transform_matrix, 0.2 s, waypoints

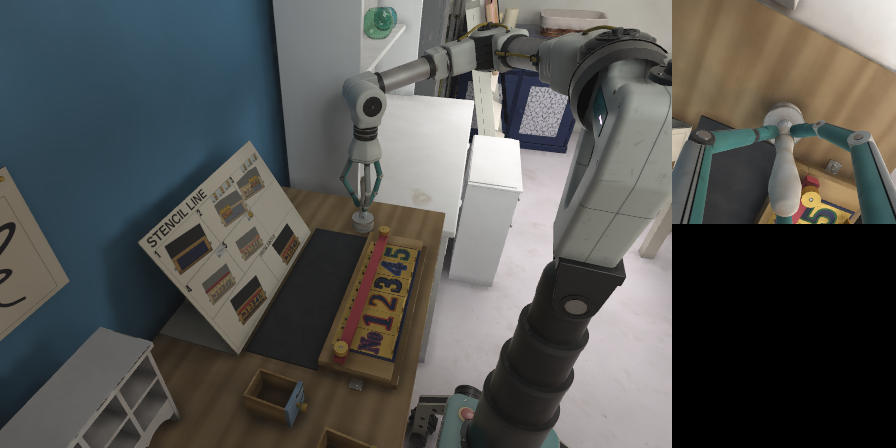R 484 -259 71, 0 0 -100, -100 0 0, 16, tips 0 -13 198, 12 7 199, -13 8 199. Base. Camera 176 634 716, 32 -73 -60, -92 -39 -2
matrix: 0.002 -1.000 0.002 0.484 -1.000 -0.002 0.003 -0.259 -0.003 -0.002 -1.000 0.071; gripper: 0.016; thumb: 0.000 -0.013 0.198; index: 0.012 0.007 0.199; middle: -0.013 0.008 0.199
base: 0.000 0.000 0.000

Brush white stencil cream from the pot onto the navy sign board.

matrix: 0.002 -1.000 0.001 0.480 -1.000 -0.002 0.003 -0.256 -0.003 -0.001 -1.000 0.094; gripper: 0.001; thumb: 0.000 -0.001 0.194; index: -0.009 -0.002 0.190; middle: 0.008 -0.001 0.190
